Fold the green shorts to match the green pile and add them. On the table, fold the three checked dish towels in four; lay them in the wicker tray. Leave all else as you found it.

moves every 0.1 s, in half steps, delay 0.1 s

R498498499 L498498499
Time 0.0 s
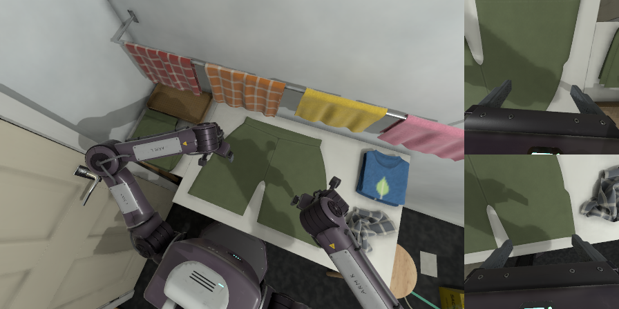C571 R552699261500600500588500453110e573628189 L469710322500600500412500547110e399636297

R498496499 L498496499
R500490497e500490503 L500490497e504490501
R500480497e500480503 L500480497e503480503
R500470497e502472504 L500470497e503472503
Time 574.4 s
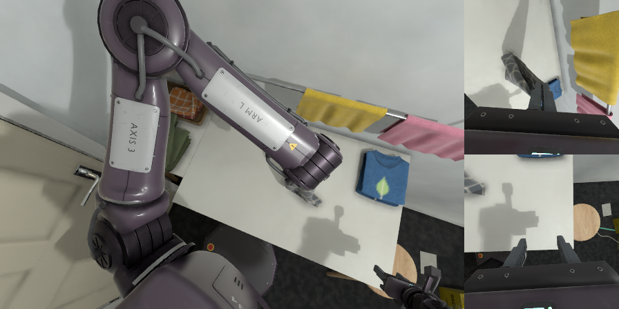C571 R610705212510596528594500466056e596587137 L546652298533589533562454564002e471547305

L461534524499500489500e438574552
L462532522499500489500e432576544
L460532521499502492500e426578536
L459530523499502492500e422574525
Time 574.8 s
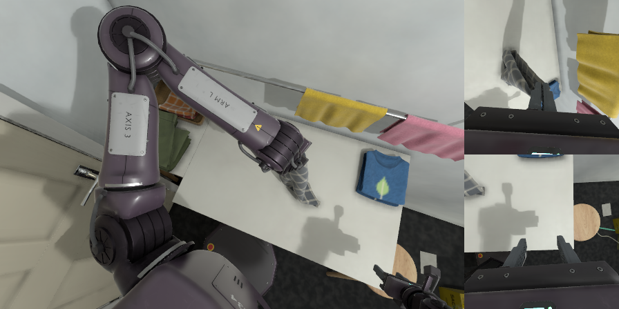C571 R609705212510596528594500466056e596588137 L538660304540586532558450564002e457563316

L458532524499500492500e419564514
L459532525499500492500e417560504
L459530523499502492500e413560496
L459528523499502492500e411556486
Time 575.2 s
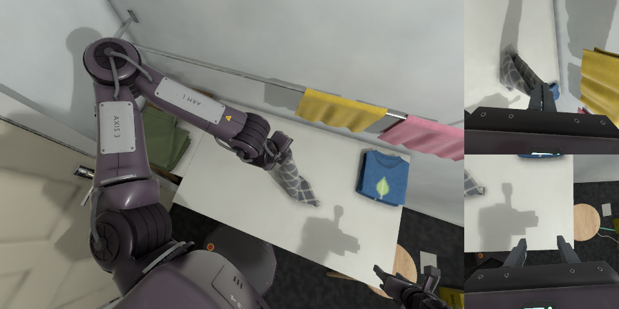C571 R609705212510596528594500466056e596588137 L529668309545584531556447564002e439578320

L458528524499500492500e415548479
L459526525499500492500e422536471
L469520518498502493500e439526476
L477514512500502494500
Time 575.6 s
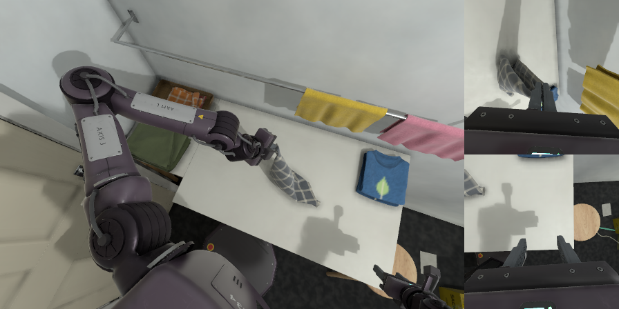C571 R609705212510596528594500466056e596588137 L521674315550581530553444564002e419588315

L488508505
L497502500
hold
hold
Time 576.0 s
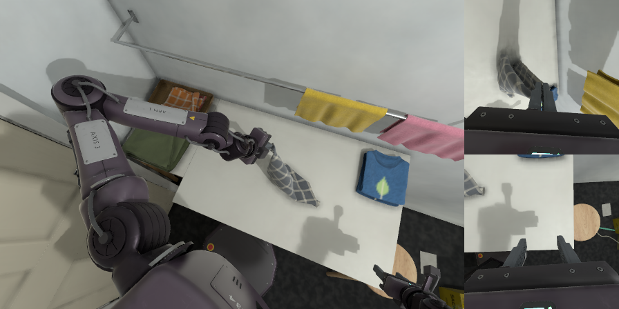C571 R609705213510596528594500466056e596588138 L519676316551581530553443563002e413591312

hold
hold
L497496497
hold
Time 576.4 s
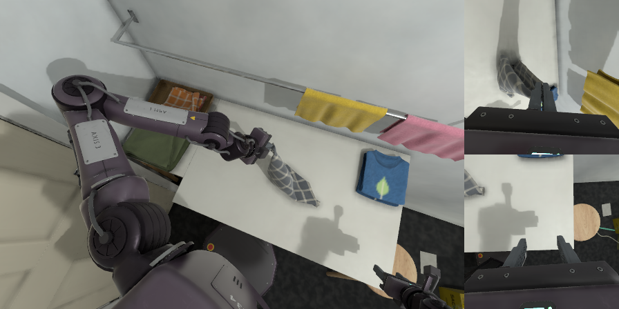C571 R609705212510596528594500466056e596588137 L519675316551581530553443563002e413591312

hold
hold
hold
hold
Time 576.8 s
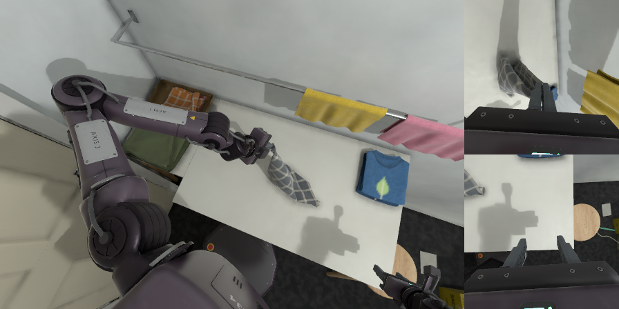C571 R609705212510596528594500466056e596588137 L519675316551581530553443563002e413591312

hold
R491502513500492500497
R482506532500484500500e512516529
R475510547497478500500e512524537
R470512553497474500500e512528547
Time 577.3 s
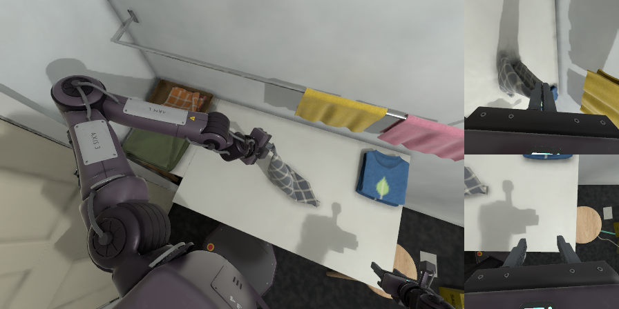C571 R608706216508596528596500472056e597589140 L519675316551581530553443563002e413591312

R466514560500472500500e510534549
R463514561500472500496e509532553
R462516559497472500500e509526563
R460516561497474500500e506522572
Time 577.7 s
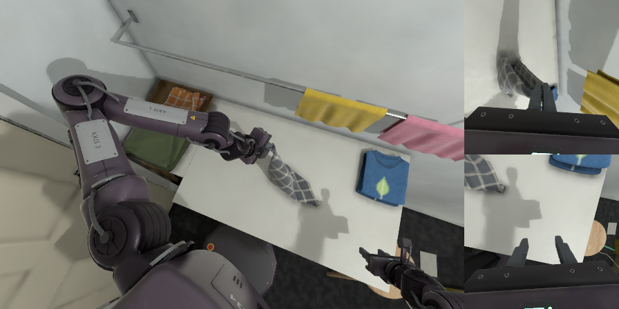C571 R601710229502596528600500493049e600595150 L519675316551581530553443563002e413591312

R460520561498476499500e504514575
R460520561500478500500
R459520562500480500500
R457522561500480500500
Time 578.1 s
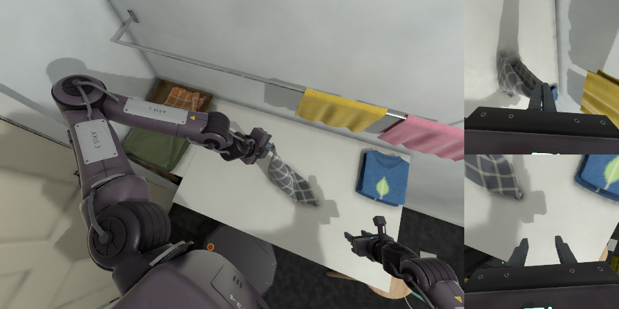C571 R592714243497596526599500512049e601600166 L519675316551581530553443563002e413591312

R455526561498478499500
R455526564498478499500e477522584
R453526563500480500500e473522583
R455526561500482500500
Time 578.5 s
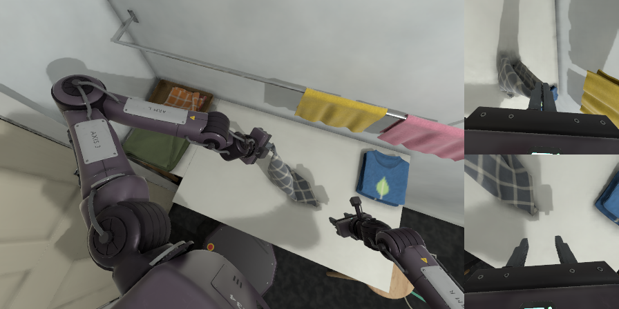C571 R582720258493597524596500528049e597605183 L519675316551581530553443563002e413591312

R462522547500484500500
R475514531500488500500
R488506514
hold
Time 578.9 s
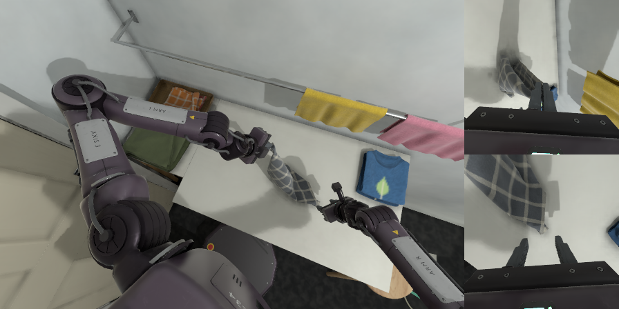C571 R575725268490597523592500539049e591609196 L519675316551581529553443563002e413591312

R501498496
hold
hold
hold
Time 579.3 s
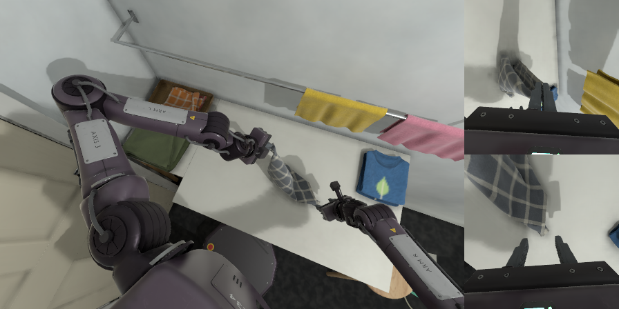C571 R574725269490597523592500540049e591610196 L519675316551581530553443563002e413591312

hold
R501500496
hold
hold
hold
